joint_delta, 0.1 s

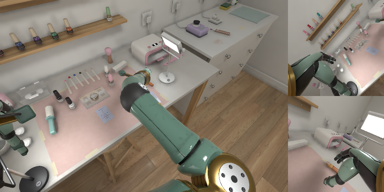R joints 100 -8 -43 68 1 -5 91, 553 -375 59, 42 -4 -91, 27 -95 16, 56, tips 13 5 105, 18 73 105, 3 73 105. L joints 150 27 68 106 107 74 -108, 386 71 307, 0 0 -100, -100 0 0, 81, tips 13 10 103, 18 -89 104, 3 -89 105. Torso joints 596. Camera 117 -48 591, 50 -39 -77, -62 -79 0

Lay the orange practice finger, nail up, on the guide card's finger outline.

R430554452365526398535501t500500500i500500500m500500500
